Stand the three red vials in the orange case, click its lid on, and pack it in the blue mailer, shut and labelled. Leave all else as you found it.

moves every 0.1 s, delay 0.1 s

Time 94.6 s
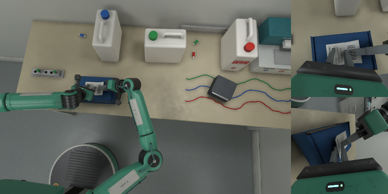C579 R435741309415552506448414503012e505724216 L422743312515584552594503467029e322684272

R503497499
R508493499
R514489499
R516488499499500500500
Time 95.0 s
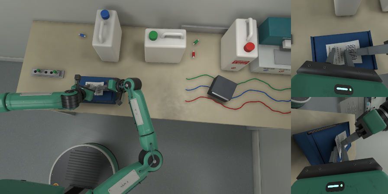C579 R437740309415552505448414503012e505724216 L422743312515584552594503467029e322684272

R517486499
R517485499
R521481498e503489500 L499501499
R527475497e504486499 L499497499
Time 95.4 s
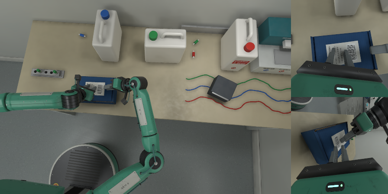C579 R444734309414552505449414504012e506721215 L422743312515584552594503467029e322684272

R533473493e506487495 L502492499
R538477487e508490491 L507489498
R536484483e509493487 L513491497
R531489483e508495488 L518495498
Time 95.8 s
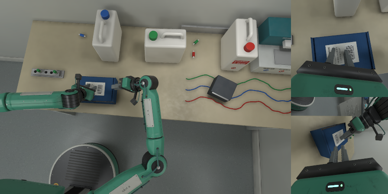C579 R458725306415552505448414504012e509716212 L424741312515585551594504467029e324683272

R523494487e505498492 L517501499
R515497491e503498496 L513506499
R507498494 L507508499
R502498497 L502507499
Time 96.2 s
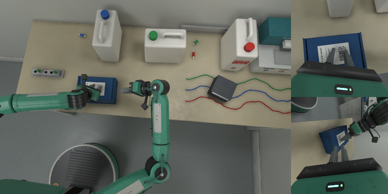C579 R469722301414552505449414504012e513714207 L431741311514585551594504467029e331684270

L499505499
L498505499
L498506499
R499500499500500501500
